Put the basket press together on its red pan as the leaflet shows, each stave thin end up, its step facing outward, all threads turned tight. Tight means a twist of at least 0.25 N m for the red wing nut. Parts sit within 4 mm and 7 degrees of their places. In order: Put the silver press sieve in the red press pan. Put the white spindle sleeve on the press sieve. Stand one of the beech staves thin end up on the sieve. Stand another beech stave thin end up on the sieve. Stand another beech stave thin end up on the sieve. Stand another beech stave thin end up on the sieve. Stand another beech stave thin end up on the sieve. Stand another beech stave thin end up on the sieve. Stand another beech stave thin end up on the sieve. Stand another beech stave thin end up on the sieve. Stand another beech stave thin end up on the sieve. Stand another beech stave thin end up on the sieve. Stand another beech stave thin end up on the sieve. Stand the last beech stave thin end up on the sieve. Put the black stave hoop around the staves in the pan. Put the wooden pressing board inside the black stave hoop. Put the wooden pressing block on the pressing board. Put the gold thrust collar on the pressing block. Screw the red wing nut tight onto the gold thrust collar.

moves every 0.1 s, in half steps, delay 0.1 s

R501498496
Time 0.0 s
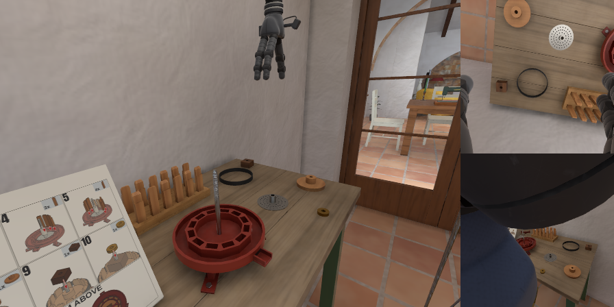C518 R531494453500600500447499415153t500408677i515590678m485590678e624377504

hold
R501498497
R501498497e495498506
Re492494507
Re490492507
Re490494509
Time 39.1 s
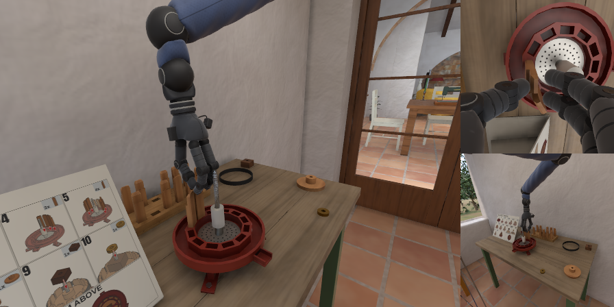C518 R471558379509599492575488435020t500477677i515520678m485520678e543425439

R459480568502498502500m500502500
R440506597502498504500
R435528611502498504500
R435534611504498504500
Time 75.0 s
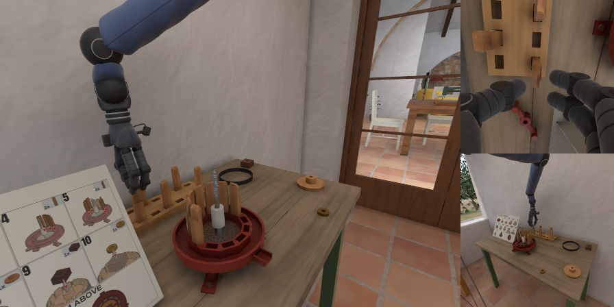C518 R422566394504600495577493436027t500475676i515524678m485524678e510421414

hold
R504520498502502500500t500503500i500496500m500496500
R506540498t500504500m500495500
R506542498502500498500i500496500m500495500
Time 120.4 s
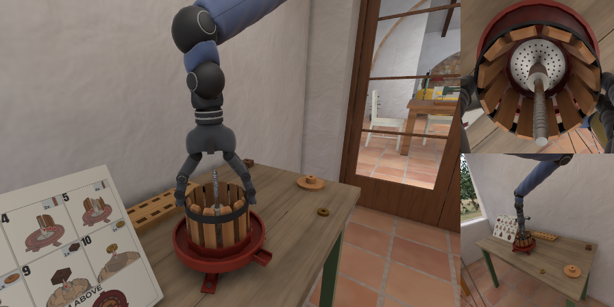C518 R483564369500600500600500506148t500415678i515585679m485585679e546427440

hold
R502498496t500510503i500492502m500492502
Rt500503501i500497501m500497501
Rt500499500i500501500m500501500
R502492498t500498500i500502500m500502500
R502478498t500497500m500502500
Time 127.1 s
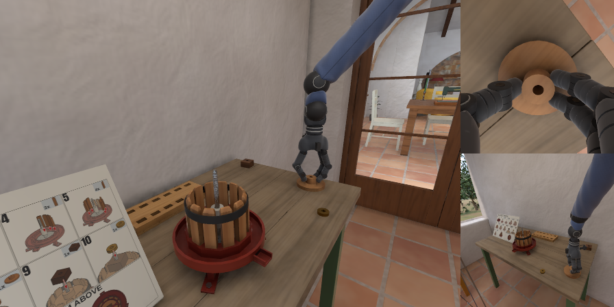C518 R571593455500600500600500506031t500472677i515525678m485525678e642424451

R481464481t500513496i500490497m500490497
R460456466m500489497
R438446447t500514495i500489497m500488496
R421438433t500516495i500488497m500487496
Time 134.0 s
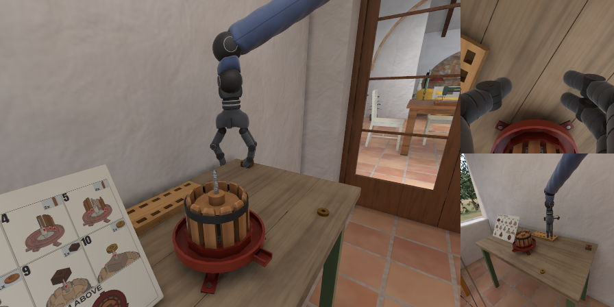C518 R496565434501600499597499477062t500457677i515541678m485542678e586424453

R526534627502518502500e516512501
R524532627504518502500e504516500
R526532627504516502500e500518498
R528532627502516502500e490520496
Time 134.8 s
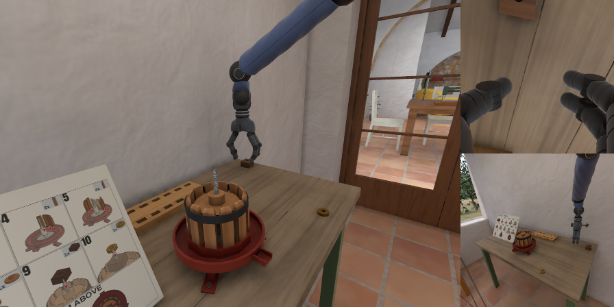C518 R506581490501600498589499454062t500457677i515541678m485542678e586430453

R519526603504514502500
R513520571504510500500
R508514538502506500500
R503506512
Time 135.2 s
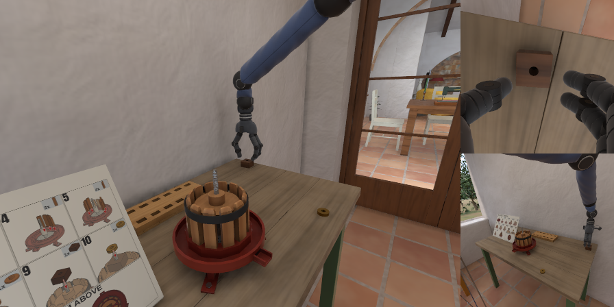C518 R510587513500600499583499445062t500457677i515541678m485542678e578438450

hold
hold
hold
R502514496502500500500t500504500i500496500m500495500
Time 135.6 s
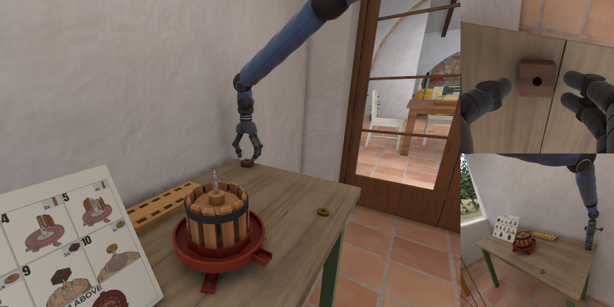C518 R511589515500600499583500444062t500457677i515541678m485542678e577440449

R504532496504500500500t500505500i500495500
R504536496t500505500m500494500
R502526496t500505500i500495500m500494500
R502512496t500505500i500495500m500494500
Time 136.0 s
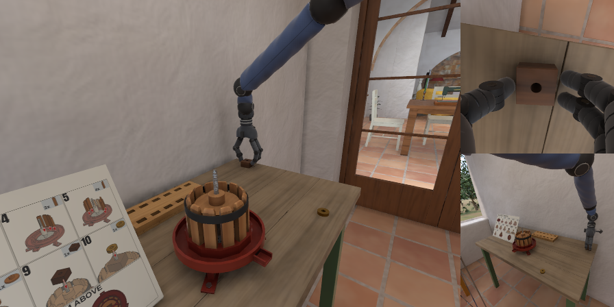C518 R511594515500600501583500444053t500462677i515537678m485537678e575443448

Rt500505500i500495500m500494500
R502496498t500501500i500499500m500499500
Rt500505498i500497499m500496498
Rt500510497i500494498m500492497
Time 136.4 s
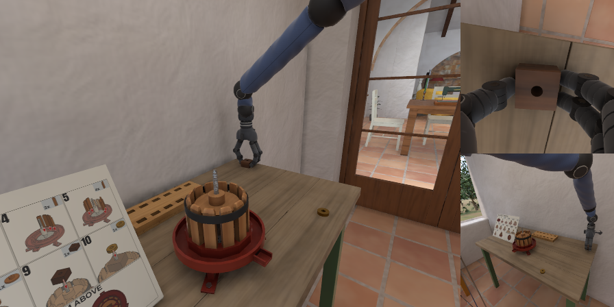C518 R511597514500600501583500444047t500464677i515534678m485533679e574445448

R502494496t500513496i500491498m500490497
R502482494t500512497
R501470488
R498462464
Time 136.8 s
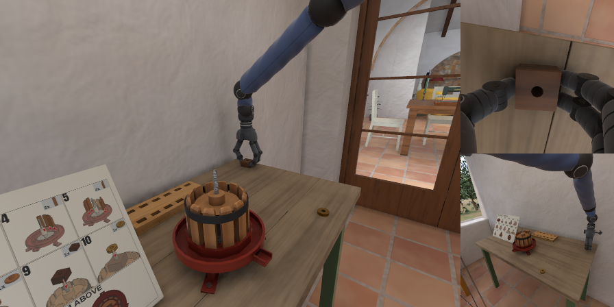C518 R511596514500600501583500444045t500465676i515533678m485533678e575444448

R493458434e527468511
R486450405498502500500e535460512
R483442383498504500500e543462512
R484440375e540468510
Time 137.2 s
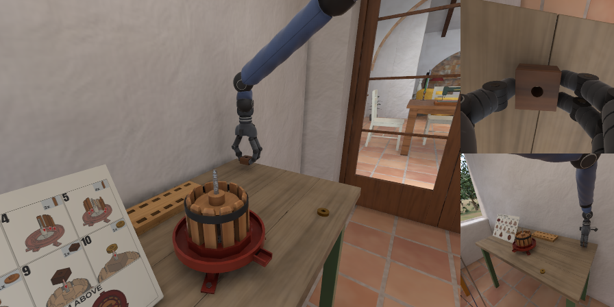C518 R509587502500600501583501444045t500465676i515533678m485533678e584435452

R482440375498502500500e532472507
R480442373496502500500e518482505
R482442373496504498500e510486504
R482444373e502486502
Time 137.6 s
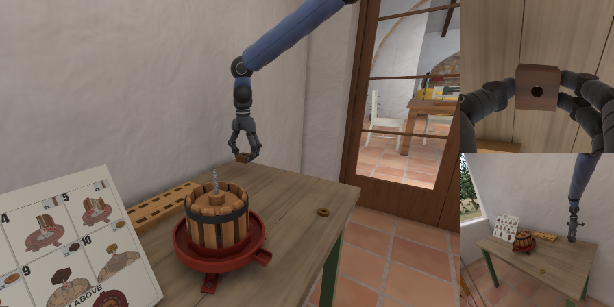C518 R505575476499600502581502442045t500465676i515533678m485533678e594428454

R480442373498502500500e496488500
R480440373498502500500e494488500
R482442373498504498500e482490499
R482444373e478492499
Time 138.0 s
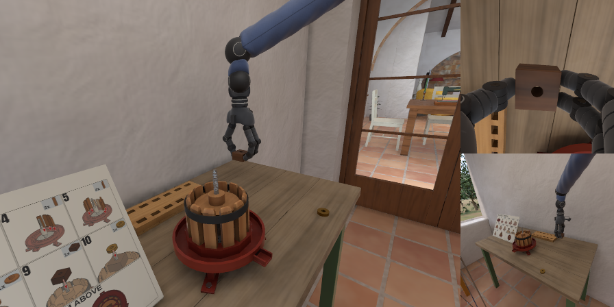C518 R501563450499600502580502440045t500465676i515533678m485533678e596424454

R480442375496502498500e470486497
R482446375496502498500e462492496
R480442377e454488494
R483446381498502498500
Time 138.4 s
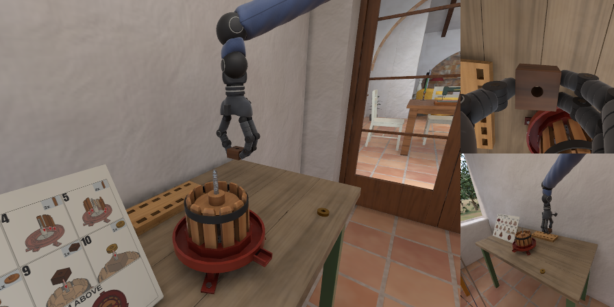C518 R497552423499600501579501439045t500465676i515533678m485533678e591421454

R483446385498504500500
R483448389
R485452397e439488487
R488462416500502498500
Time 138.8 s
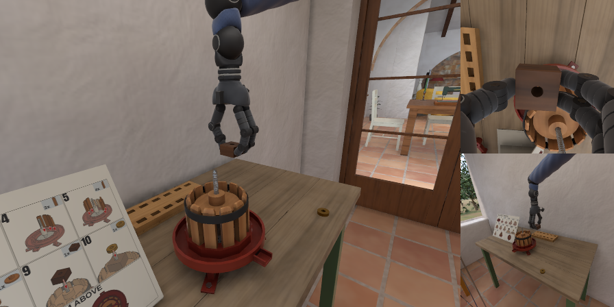C518 R493541399498600501578502437045t500465676i515533678m485533678e580419452

R491474440
R497486468
hold
hold
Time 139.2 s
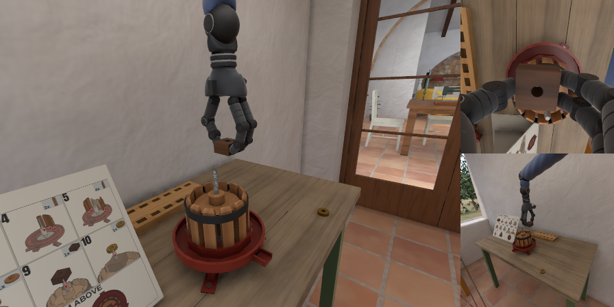C518 R491535387499600501577501436045t500465676i515533678m485533678e571417450

R502496498498500500500
R502496496
R500496492
R493498478e478488495
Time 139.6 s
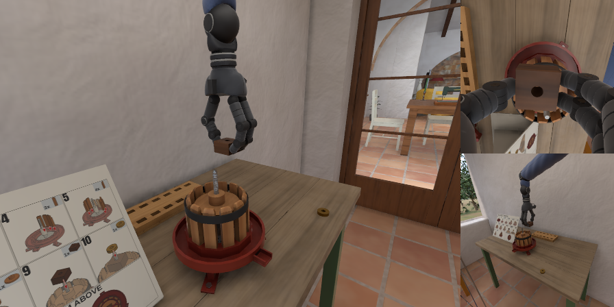C518 R491535387499600500577501436045t500465676i515533678m485533678e571417450

R484498459502498498500e451474486
R473498435502496498500e425478475
R468502419502496498500
R475512431502498498500
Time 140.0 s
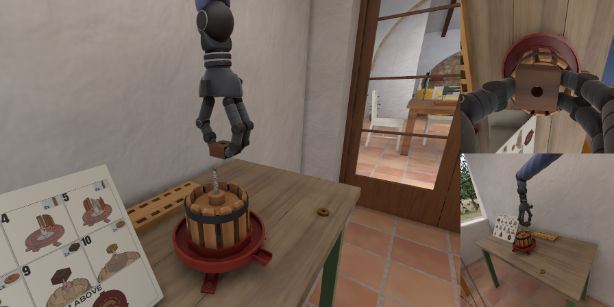C518 R488535379500600500578500438045t500465676i515533678m485533678e561414447

R484520455
R493520478
R502520492
R504524498
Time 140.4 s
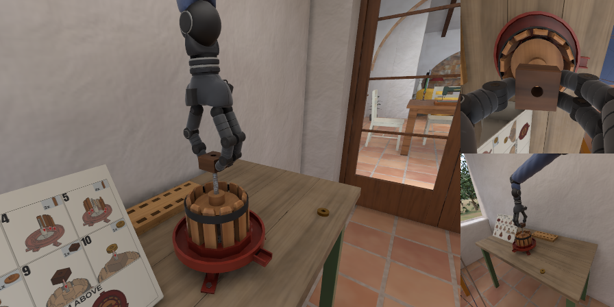C518 R484539369501600501579500438045t500465676i515533678m485533678e549416442

R502530498
R500544496500498500500e494524496
R500554496e494528496
R502548498e496528496
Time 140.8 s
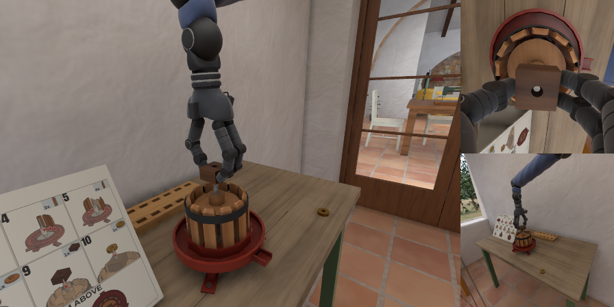C518 R484547368501600501579500439045t500465676i515533678m485533678e548420441

R502530498e502518500
R504514498
hold
hold
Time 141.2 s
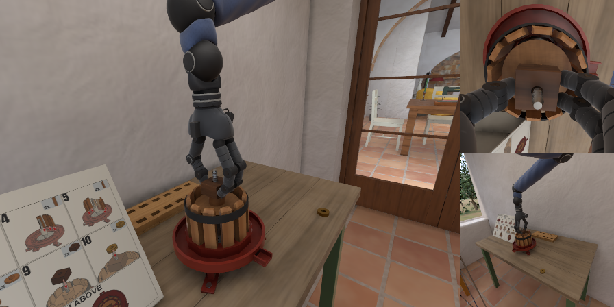C518 R484555369501600501579500439045t500465676i515533678m485533678e546424440

R500496496
hold
hold
Rt500508499i500494499m500494500
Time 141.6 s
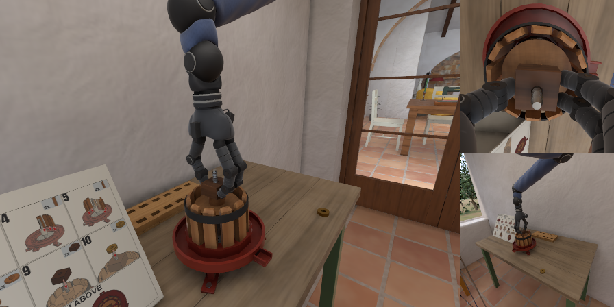C518 R484555368501600501579500439045t500465676i515533678m485533678e546424440

Rt500492505i500506502m500509504
Rt500468506i500527505m500532505
Rt500450501i500547502m500549501
Rt500455496i500547498
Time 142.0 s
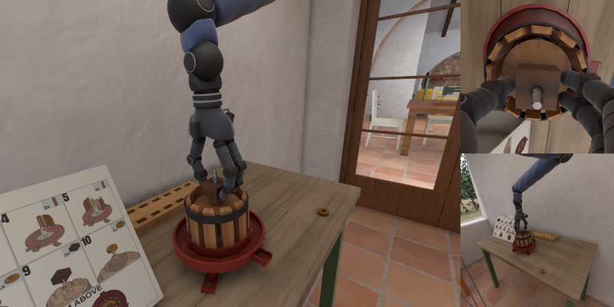C518 R484555368501600501579500439068t500454681i515542681m485545682e546424440

Rt500476495m500523495
Rt500490496i500513496m500513496
Rt500495498
Ri500502499
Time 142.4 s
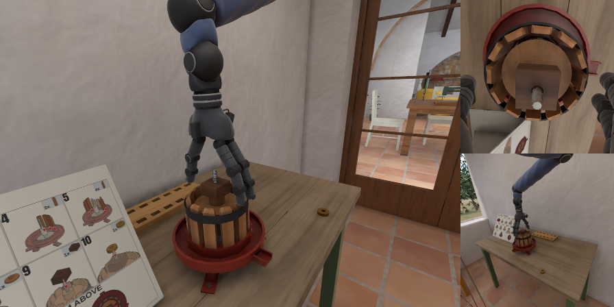C518 R484555368501600501579500439153t500411678i515588679m485586679e546424440

R502490498t500508500i500493500m500492500
R502476498t500513500i500488500m500488500
R504468498t500511500i500489500m500489500
R510472502t500509499i500490499m500490499
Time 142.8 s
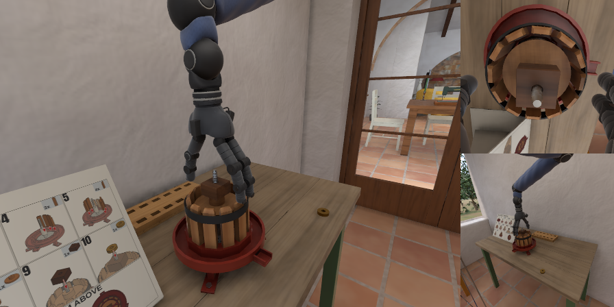C518 R484553369501600501579500439143t500417677i515582679m485581679e547423441

R528484509t500507500i500489500m500490500
R551498520t500506500i500489500m500489500
R573510531t500506500i500488500m500489500
R592516538t500507500i500489500m500489500e594506536
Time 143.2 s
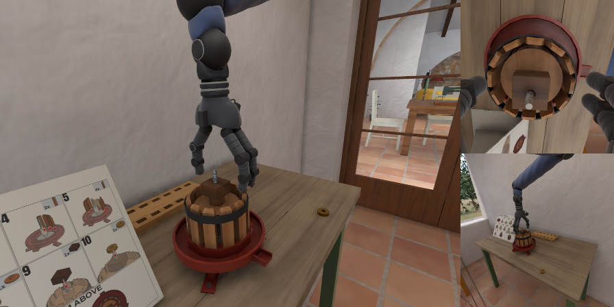C518 R489550371501600501579500439119t500427677i515568678m485568678e553422444

R600520542t500508500i500488500m500489500e606504537
R602522541t500508500i500488500m500489500
R600522542t500508500i500488499m500489500
R600522542t500509499i500488492m500488494
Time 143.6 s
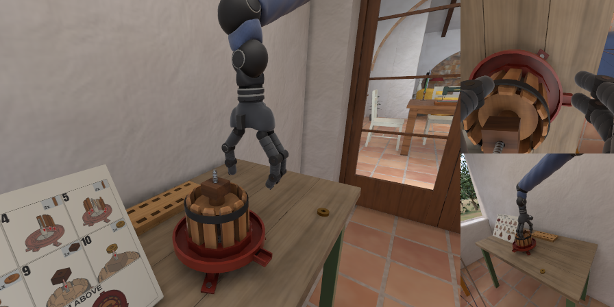C518 R509555380501600501579500439096t500436677i515554678m485554678e574423451

R602524542498500500500t500509500i500488487m500488489
R602528542t500509500i500488484m500487483
R600532542t500511496i500496493m500490488
R596536540t500512490i500497495m500497493
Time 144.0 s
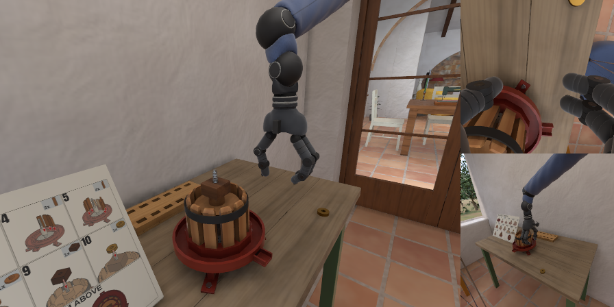C518 R531560390501600500579500439068t500447677i515536665m485537667e600425455

R594542540t500512486i500497498m500498498
R590550538t500512486
R584562534500502502500t500506498i500499499m500497499
R577574531t500496504i500499500m500499500
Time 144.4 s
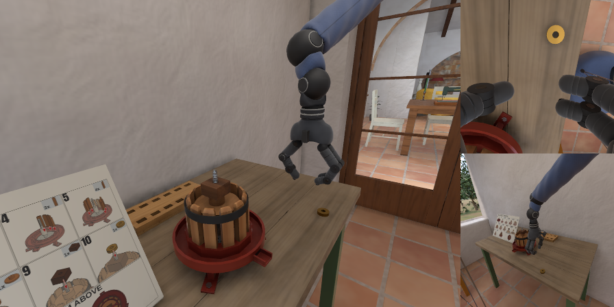C518 R548569398501600500579499439049t500462665i515533660m485533660e622426454

R561580525t500498499
R543582518t500502494e496514498
R524572509t500501497i500499500
R510552502t500503499i500497499m500497499
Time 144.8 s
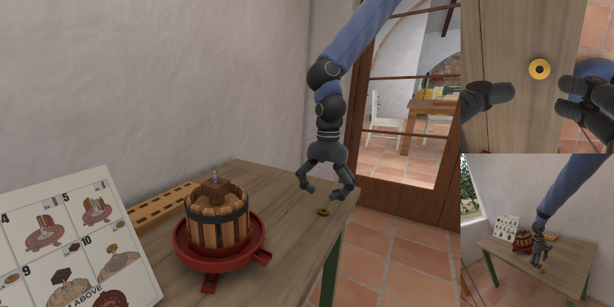C518 R563585404500600500579500438046t500463662i515532660m485531660e627428453

R506530498t500499500i500500499m500499500
Rt500502498i500499499m500498499
Rt500501499i500502501m500502501
Rt500500499i500500501m500501500
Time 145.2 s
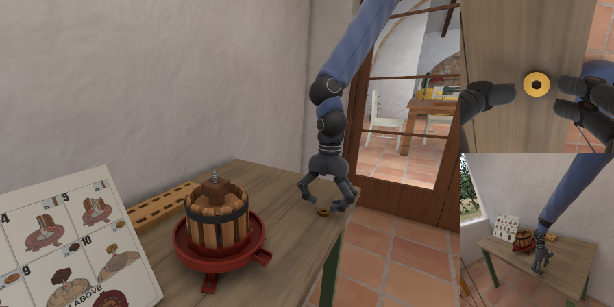C518 R565596405500600500579500438042t500465659i515530659m485530660e624431454

Rt500501500i500501501m500502501
Rm500501500
R500498498i500501500
R498498498
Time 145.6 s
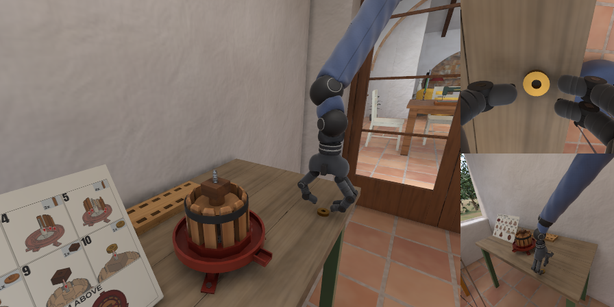C518 R565596405500600500579500438042t500466659i515531660m485531660e624431454

hold
hold
hold
R502512498500498500500t500506500i500495500m500495500e498512498
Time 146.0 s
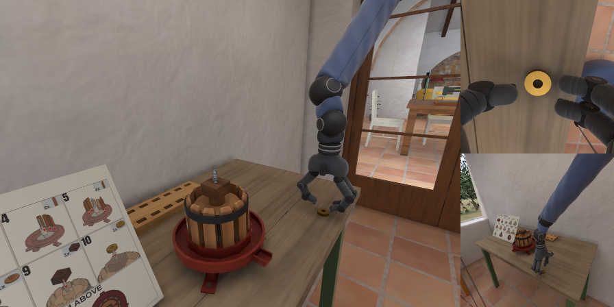C518 R564596405500600500579500438042t500467659i515532660m485531660e624431454

R502526500e494520498
R502530498i500495500m500495500e492522498
R500524498t500503500i500495500m500495500e494518498
R502514498i500495500m500495500
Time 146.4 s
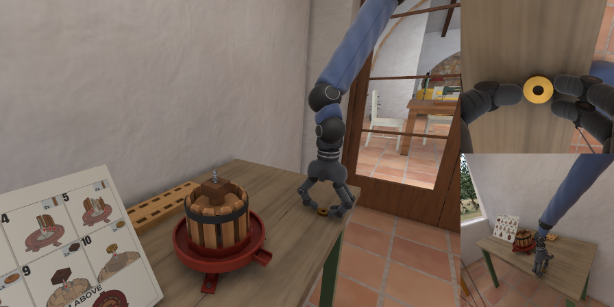C518 R564601406500600500579500439032t500473659i515527660m485526660e622434453

R502504498t500502500i500495500m500495500
Rt500497500i500495500m500501500
Rt500499500i500499500m500499500
Rt500502499i500499499m500498499
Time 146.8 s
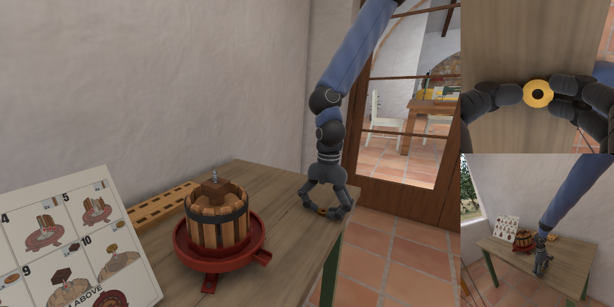C518 R565603406500600500579500439028t500472659i515521661m485524660e622435453

R500496498t500505498i500499499m500496499
R498486496m500497499
R494472494
R475458487i500498499
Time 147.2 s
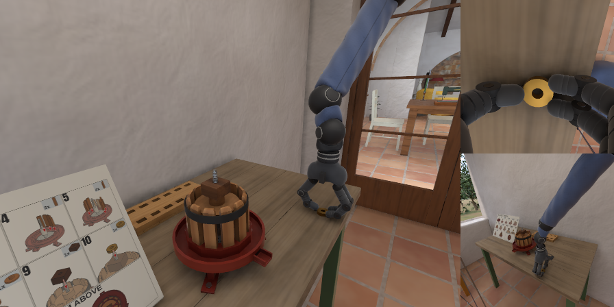C518 R564601406500600500579500439025t500475658i515521660m485522660e622435453

R453448478t500503499i500497499m500496499
R426434467t500504499i500496499
R408422460m500495498
R400416458t500505498i500496498
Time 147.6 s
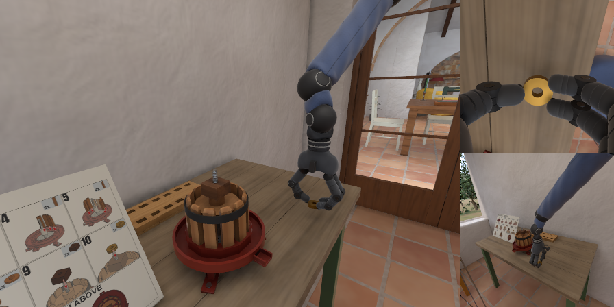C518 R553589401499600500579500439025t500474658i515521660m485522660e619434454

R400416458e424492503
R400418456t500506498i500495498m500494498e414490502
R400418456e408488498
R402418456
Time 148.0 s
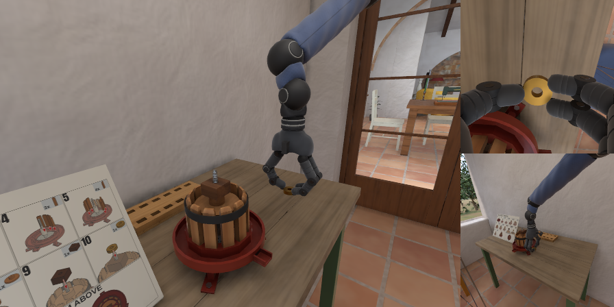C518 R531572392499600500579500439024t500474659i515520660m485522660e604432454

R402418456
R406422458
R408424462
R414428462e417472486
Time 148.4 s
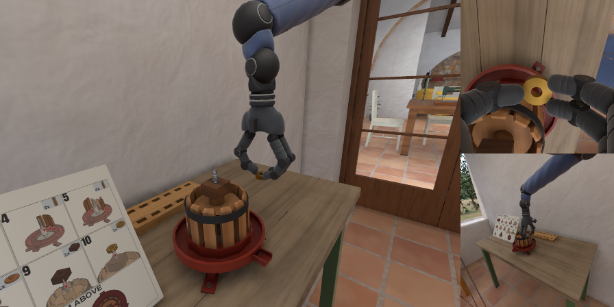C518 R511555384500600500579500439024t500474659i515520660m485521660e585429452

R420432464e421470484
R437444471e437470485
R457462480e460476490
R479480489e482488495
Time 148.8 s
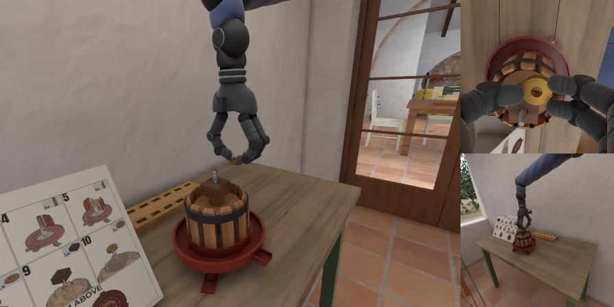C518 R496543377500600500579500439024t500474659i515520660m485521660e568423449

Re498496500
R502496498
hold
hold
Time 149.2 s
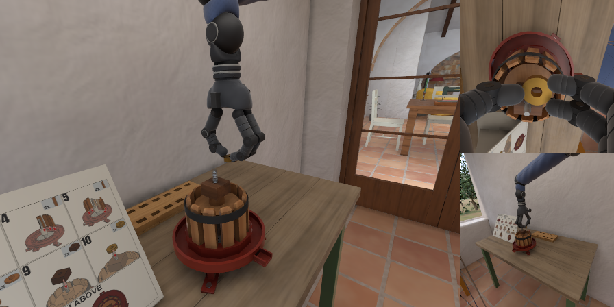C518 R494542377500600500579500439024t500474659i515520660m485521660e565421448

hold
R504498496t500507496i500496499m500495498
R504498496
hold
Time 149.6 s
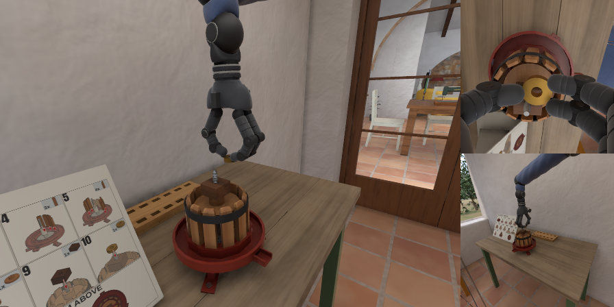C518 R494542376500600500579500439024t500474659i515520661m485521660e564421448

hold
R485496483502502506500
R469494469504502510500
R458498462506500510500
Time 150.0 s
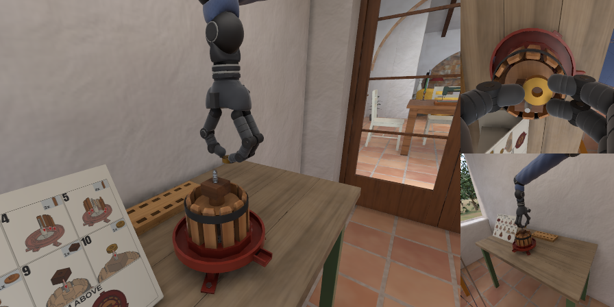C518 R492542375497600501579503438024t500475659i515520661m485522661e564422448

R456504462508498510500
R473514473
R491522488502500504500
R502526498
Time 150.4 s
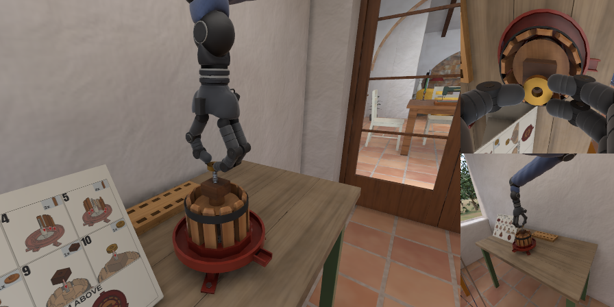C518 R484544369493600505579509439024t500475659i515520661m485522661e553423444

R504526500
R502528498
R502526496e502514500
R502516496e504506502
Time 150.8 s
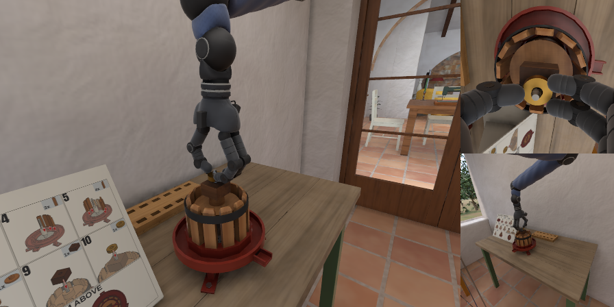C518 R484551369492600505579509439024t500474659i515520661m485522661e553427443

Re506498504
hold
hold
hold
